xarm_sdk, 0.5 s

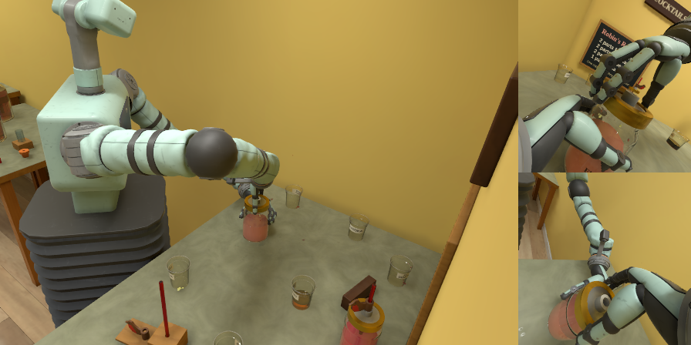R 433 -108 125, 0 0 -100, 27 96 0, 81, tips 13 -9 104, 18 87 105, 3 87 105. L 433 -113 69, -37 -90 -23, -92 38 0, 72, tips 13 5 104, 17 -78 105, 3 -79 105. Camera 240 -990 759, 19 84 -51, 98 -19 5
right.set_servo_cartesian([432.9, -107.8, 125.1, -179.9, -0.1, 164.1])
right.set_gripper_position(850)
right.move_thumb(13.3, -8.5, 103.5)
right.move_index(17.6, 87.0, 104.9)
right.move_middle(3.0, 86.8, 105.4)
left.set_servo_cartesian([433.3, -112.8, 69.1, -178.8, -76.6, -113.5])
left.set_gripper_position(755)
left.move_thumb(13.0, 5.3, 104.5)
left.move_index(17.5, -78.4, 105.1)
left.move_middle(3.3, -79.3, 105.5)

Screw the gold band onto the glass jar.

right.set_servo_cartesian([433.2, -107.6, 124.9, -179.8, -0.1, 164.1])
right.set_gripper_position(844)
right.move_thumb(13.3, -11.5, 103.5)
right.move_index(17.5, 89.1, 104.3)
right.move_middle(3.0, 89.9, 105.3)
left.set_servo_cartesian([433.9, -112.2, 69.1, -179.1, -76.6, -113.3])
left.set_gripper_position(599)
left.move_thumb(14.6, -27.2, 105.6)
left.move_index(16.8, -53.3, 103.6)
left.move_middle(3.5, -65.5, 104.4)
